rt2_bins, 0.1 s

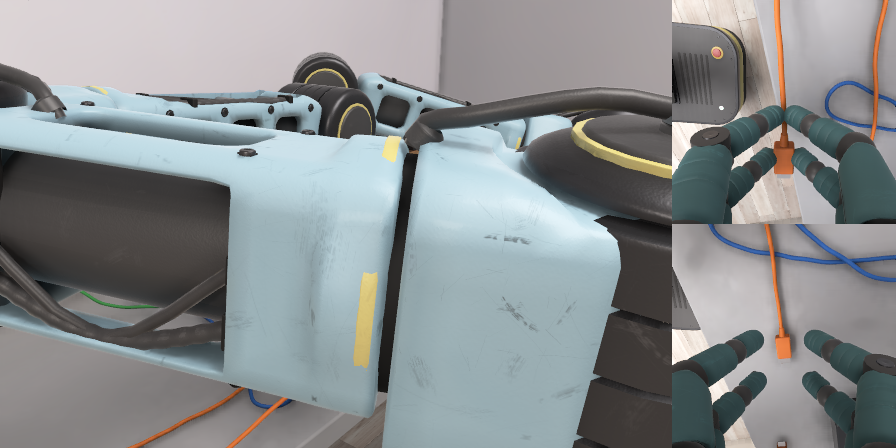R 520 36 75, 1 -1 -100, 100 8 1, 28, tips 19 -22 131, 19 22 131, -19 23 131, -19 -22 131. L 403 124 60, 1 -1 -100, 100 8 1, 0, tips 19 8 132, 19 -7 132, -19 -13 131, -19 13 131. Base. Camera -12 415 369, 76 -56 -32, -59 -81 0

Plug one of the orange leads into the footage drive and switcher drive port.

0 128 128 128 128 128 128 191 128 128 128 128 128 128 128 128 128 128 128 128 128 128 128 128 128 128 255 128 128 128 128 128 128 128 128 128 128 128 128 128 128 128
